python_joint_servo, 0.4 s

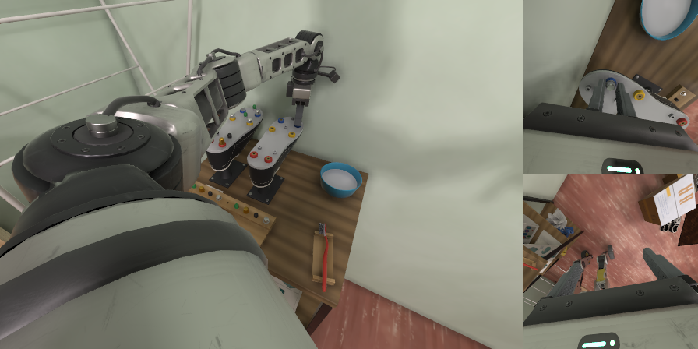R joints -27 136 23 117 -57 63 -140, 379 -270 263, 0 0 -100, 0 -100 0, 110. L joints 77 55 -67 46 -104 94 125, 513 530 178, 0 0 -100, -69 -72 0, 20. Torso joints 473. Base. Head 58 44. Camera 84 70 530, 38 61 -69, 85 -53 0
right.servo_j([-0.478, 2.368, 0.402, 2.048, -1.001, 1.102, -2.449])
right.gripper.move(0.110)
left.servo_j([1.345, 0.956, -1.161, 0.796, -1.820, 1.634, 2.179])
left.gripper.move(0.020)
torso.move(0.473)
base.move(0.000, 0.000, 0.000)
head.move(1.010, 0.768)

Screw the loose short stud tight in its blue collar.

left.servo_j([1.345, 0.955, -1.161, 0.795, -1.820, 1.634, 2.189])
left.gripper.move(0.000)
